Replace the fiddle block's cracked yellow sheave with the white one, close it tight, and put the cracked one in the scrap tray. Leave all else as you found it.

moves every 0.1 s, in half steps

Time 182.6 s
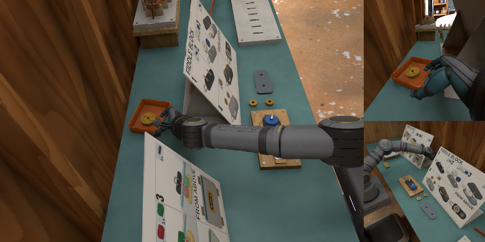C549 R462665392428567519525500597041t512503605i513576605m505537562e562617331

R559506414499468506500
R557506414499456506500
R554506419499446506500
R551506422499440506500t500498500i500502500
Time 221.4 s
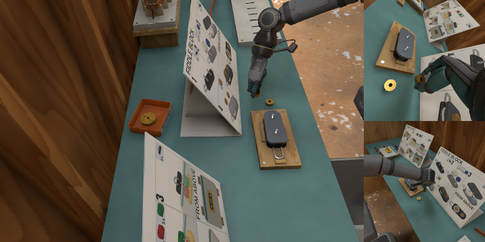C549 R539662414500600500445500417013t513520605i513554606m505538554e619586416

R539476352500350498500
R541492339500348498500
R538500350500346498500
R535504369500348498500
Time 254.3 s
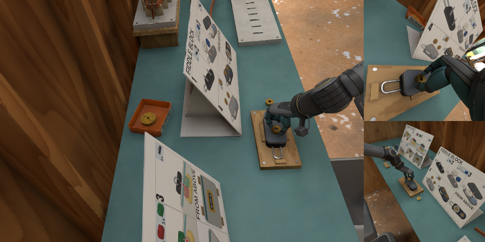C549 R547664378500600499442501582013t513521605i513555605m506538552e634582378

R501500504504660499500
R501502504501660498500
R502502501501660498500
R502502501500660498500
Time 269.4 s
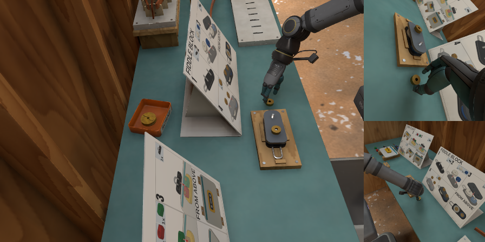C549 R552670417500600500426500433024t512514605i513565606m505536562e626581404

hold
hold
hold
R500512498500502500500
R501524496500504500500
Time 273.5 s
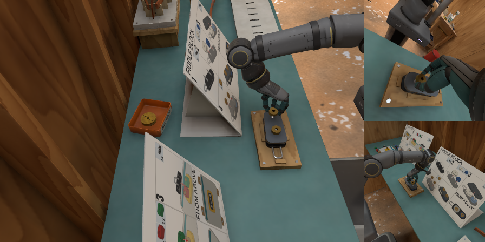C549 R548661392500600500588500452012t513522604i513556605m505537553e601604397

hold
hold
hold
R500498500
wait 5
R501500504
hold
R501506504
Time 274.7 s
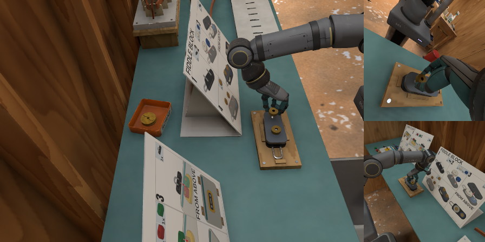C549 R548661392500600500588500452012t513522604i513556605m505537553e601604397

R500512502
hold
hold
R500502502
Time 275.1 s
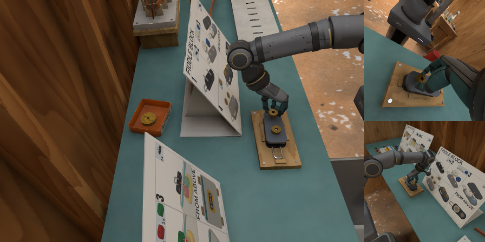C549 R548662392500600500588500452012t513522604i513556605m505537553e601604397

Rt502512497i501487496m500500499
hold
hold
hold
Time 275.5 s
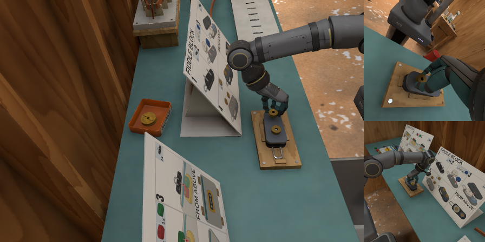C549 R548662392500600500588500452012t513522604i512556605m505537553e601604397

hold
hold
R499498502
hold
hold
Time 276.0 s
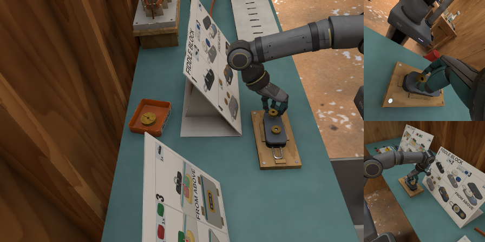C549 R548662392500600500588500452012t513522604i512556605m505537553e601604397

hold
R500502502
R500506502
hold
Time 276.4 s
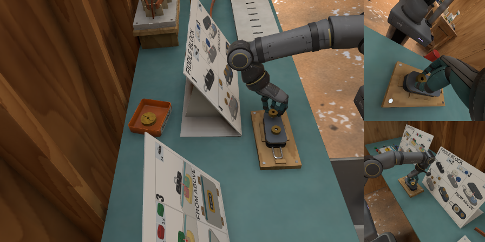C549 R548663392500600500588500452012t513522604i512556605m505537552e601604397

R500504502500508500500
R500500502500548500500t500511497
R499500502500596500500
R498498500500634500500
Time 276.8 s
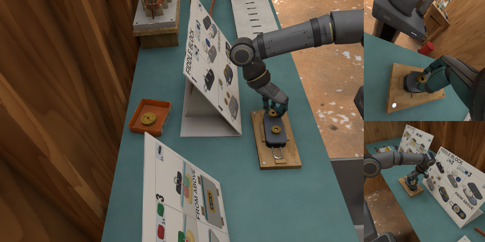C549 R548663392500600500572500430012t512522604i513556605m505537552e602602398

R498498500500654500500e573416510
R498498500500660500500
R498498500498662500500
R499498502498662500500
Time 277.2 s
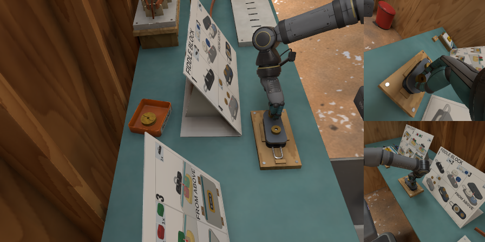C549 R548663392500600501495501400012t512522604i513555605m505537552e614589400

R499498502498662500500
R499498502500662500500
R499498504500658500500
R499498504500638500500
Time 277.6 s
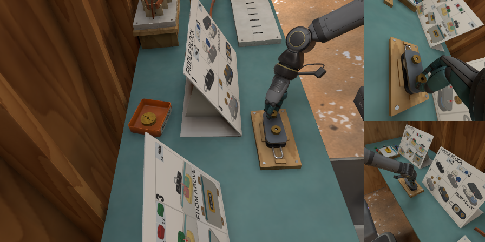C549 R548663392501600500421501439012t512522604i513556605m505537552e631578398

R499498504500616502500
R499498504500598502500
R499498504500590502500e529494462
R497500503500590502500
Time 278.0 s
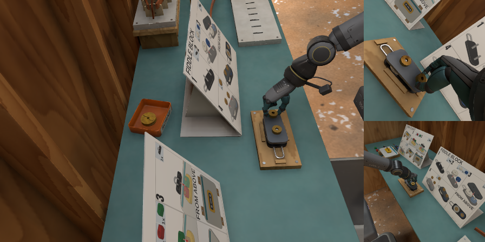C549 R548663392501600499400501490012t513523604i513556605m505537552e640575396

R497500503502590501500
R497498505502592501500
R497494505504608501500
R497494505504628501500
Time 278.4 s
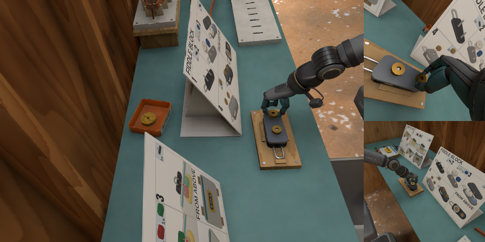C549 R548664392501600498409502541012t514522604i513556605m505537552e641579379

R497492505504646501500
R497494505504656501500
R499496502504660501500
R499498502504662499500
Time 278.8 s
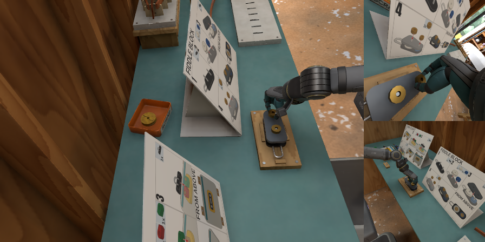C549 R547663392500600498469501595013t512521604i513554605m505537552e636599355

R500500502504662499500
R501500504501662498500
R503500503501660498500
R503500503500658498500
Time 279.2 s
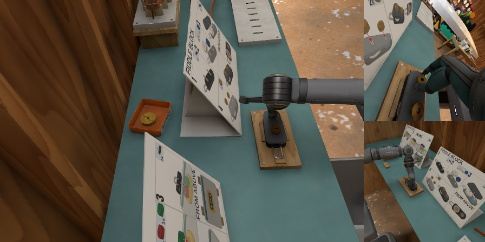C549 R547663392499600500553501585013t511521604i513554605m505537552e617613357

R503498503499622496500
R503498503499574496500t503513497
hold
hold
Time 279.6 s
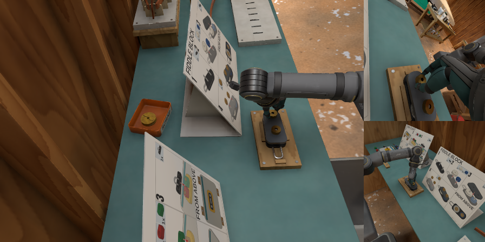C549 R548663393500600500583500556013t511521604i513554605m505537552e605618367

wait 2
Rt502508498i501493498
Rt500501500i500499500
Rt500499500i500501500
Rt500499500i500502500
Rt500498500i500502500
Rt500498500i500503500
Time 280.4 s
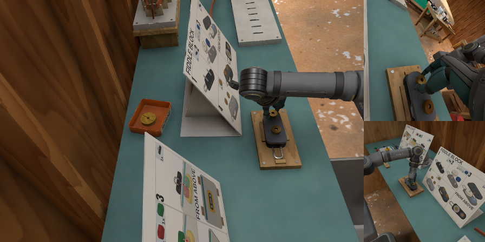C549 R548663393500600500583500555017t511518604i513557605m505537552e605618367

Rt501494500i500507500m500499503
Rt501495500i500507500m500499506
Rt501497500m500498506
Rm500500505
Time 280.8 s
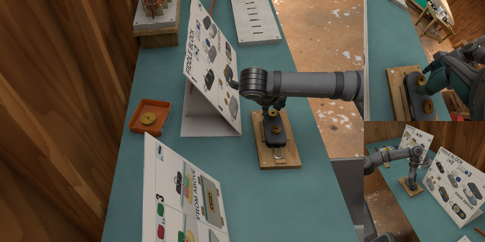C549 R548663393500600500583500555024t512514604i513564605m505536558e605618367

R500500502500482500500m500501504
R499500502500438500500m500501503
R499500502500392500500
R500498502500358500500m500500501
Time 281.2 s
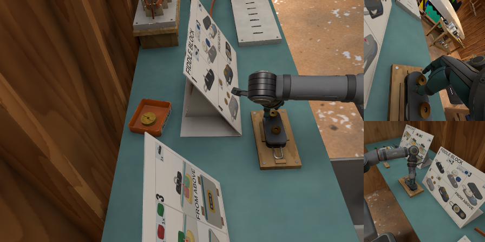C549 R547663393500600499561501579024t512513604i513564605m505537561e610616363

R501496504500344500500m500500501
R501496504502338500500
R501498504502336501500
R500500502502336501500
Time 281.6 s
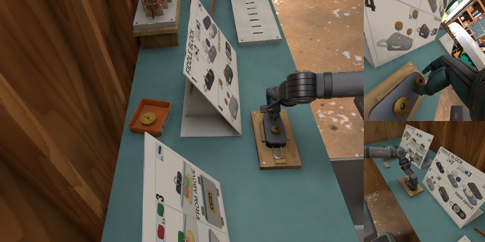C549 R547663393500600499491501600024t512514604i513564605m505537562e629603354

R500502502502336501500
R500502500502336501500
R500504500500346500500
R500504498500368502500
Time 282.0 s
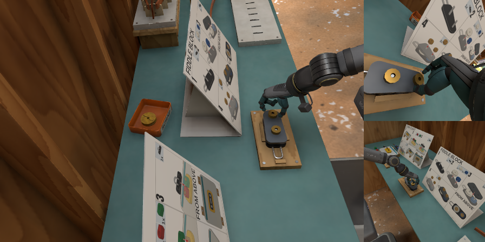C549 R547663394501600500418501557024t512513604i513564605m505537562e640584370

R500500498499390502500
R500496498499406504500
R498492499499412502500
R498490500499414502500
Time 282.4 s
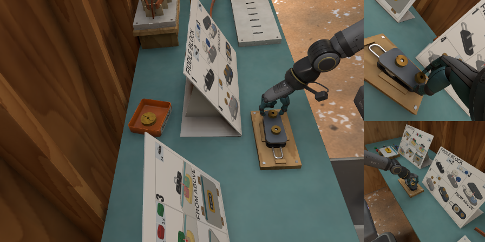C549 R548664393502600500400502499024t512513604i513564605m505537562e640576392

R496490501499412502500
R496492499499410502500
R495494497497396503500
R497496497497374503500e431526512
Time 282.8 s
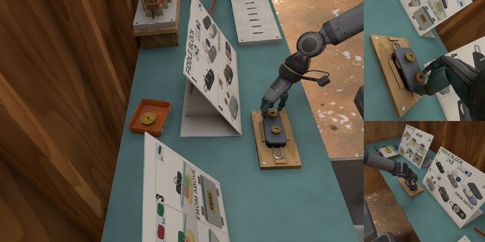C549 R548663393502600501413502451024t512513604i513564605m505537562e636576399

R497496497497354503500
R497496497496342501500
R500498498496338501500
R502500501498338499500
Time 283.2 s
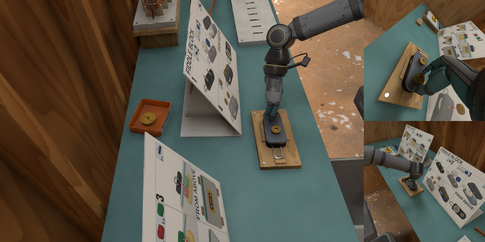C549 R547663392499600501478501402024t512513604i513564605m505537562e622583401

R505500503498338499500
R505500503500338498500
R505500503500338498500
R503500503500340498500e428592475
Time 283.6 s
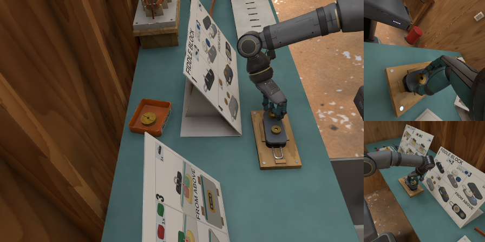C549 R548663392499600500552501415024t512513604i513564605m505537562e607596402

R502500501500374498500
R502500500501422498500
hold
hold
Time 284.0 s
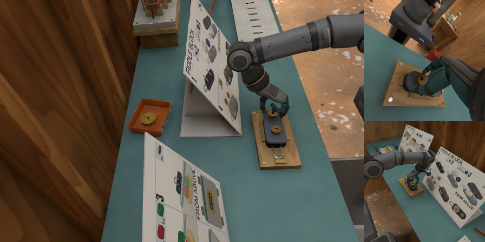C549 R548663392500600500589500455024t512513604i513564605m505537562e600604399

hold
hold
R498498500500490500500
R498498500500482500500t501503500i500497500
